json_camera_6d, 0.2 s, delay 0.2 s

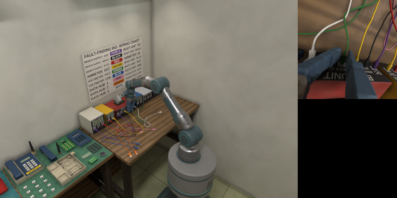R -178 106 1865, -11 92 38, -64 22 -73, 19. Base. Camera 1087, -1 -86 -51
{"arm": {"position": [-0.178, 0.106, 1.865], "rotation": [0.759, 0.321, -0.566, -0.642, 0.225, -0.733], "gripper": 0.019}, "base": [0.000, 0.000, 0.000]}

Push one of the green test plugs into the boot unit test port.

{"arm": {"position": [-0.176, 0.109, 1.865], "rotation": [0.759, 0.320, -0.567, -0.649, 0.298, -0.700], "gripper": 0.015}, "base": [0.000, 0.000, 0.000]}
